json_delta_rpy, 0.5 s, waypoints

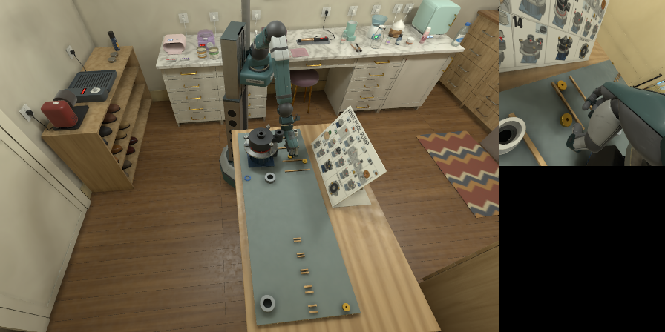R 336 -544 932, -7 -4 -100, 54 -84 0, 19, tips 17 23 107, 17 71 108, 6 43 74. Base. Camera 317 -1448 1921, -14 61 -78, 98 21 0

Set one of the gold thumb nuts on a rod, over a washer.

{"arm": {"position": {"x": -3.4, "y": -0.2, "z": -6.2}, "rotation": {"roll": -0.2, "pitch": -0.1, "yaw": -0.2}, "thumb": {"thumb_x": -0.1, "thumb_y": -0.2, "thumb_z": 0.0}, "middle": {"middle_x": 0.0, "middle_y": 0.0, "middle_z": 0.1}}}
